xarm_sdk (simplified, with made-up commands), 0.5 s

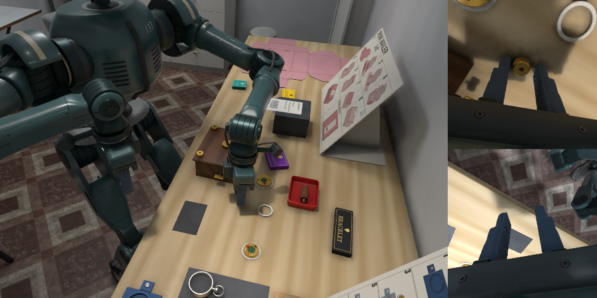R 321 -215 133, 0 0 -100, -94 33 0, 31. L 475 7 19, 0 -1 -100, 68 -73 1, 30. Base. Camera 804 -472 646, -48 60 -63, 77 64 2
right.set_servo_cartesian([320.9, -214.6, 133.2, 179.8, 0.0, -109.4])
right.set_gripper_position(241)
left.set_servo_cartesian([475.4, 6.6, 19.1, 179.6, 0.4, 43.2])
left.set_gripper_position(231)
base.move(0.0, 0.0, 0.0)

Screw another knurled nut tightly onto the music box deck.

left.set_servo_cartesian([475.0, 6.2, 14.5, 179.5, 0.4, 43.2])
left.set_gripper_position(0)
base.move(-0.1, 0.0, 0.0)
